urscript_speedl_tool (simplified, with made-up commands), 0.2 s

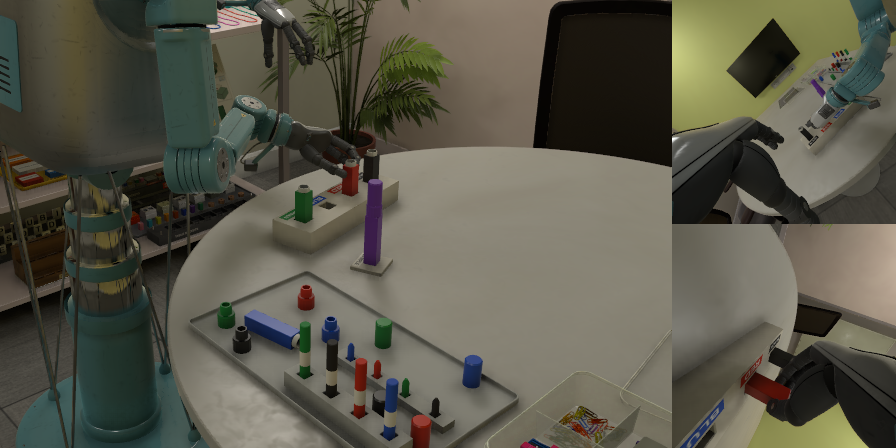R 35 655 1542, 73 43 -53, 58 2 82, 19, tips 15 29 124, 21 63 125, 4 63 125. L -97 513 1802, 19 97 -17, -71 26 66, 96, tips 15 12 123, 21 -106 124, 4 -106 125. Base. Camera 747, 1 45 89, 100 -2 0

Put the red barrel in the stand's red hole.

right: speedl(in_tool([0.016, 0.000, 0.007, 0.00, 0.00, 0.00]), a=5)
right: rq_move(244)
right: set_thumb([0.000, 0.000, 0.000])
right: set_index([0.000, 0.000, 0.000])
right: set_middle([0.000, 0.000, 0.000])
left: speedl(in_tool([0.000, 0.000, 0.000, 0.00, 0.00, 0.00]), a=5)
left: rq_move(0)
left: set_thumb([0.000, 0.000, 0.000])
left: set_index([0.000, 0.000, 0.000])
left: set_middle([0.000, 0.000, 0.000])
set_base([0.000, 0.000, 0.00])
